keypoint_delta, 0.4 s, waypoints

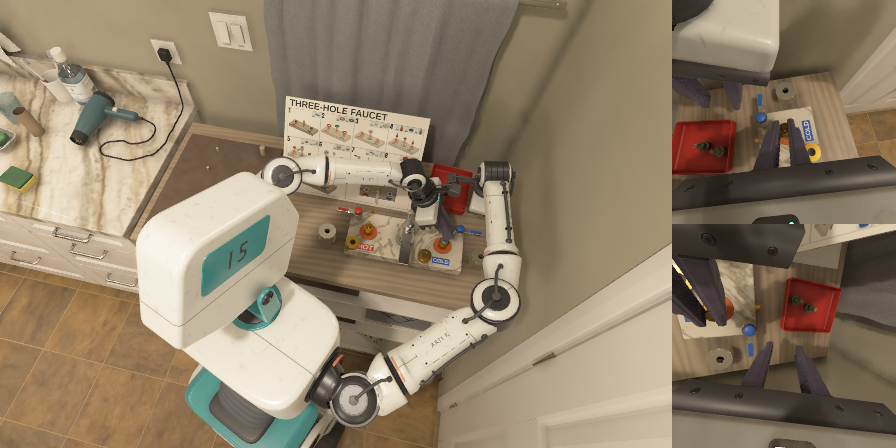R 384 982 638, 15 93 32, 31 -36 88, 40. L 301 997 552, 51 85 -12, -23 0 -97, 14. Base. Camera 1115, -1 86 50, 100 1 0

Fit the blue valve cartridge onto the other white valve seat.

R500500500 L500520500503499514497500488 B500500500
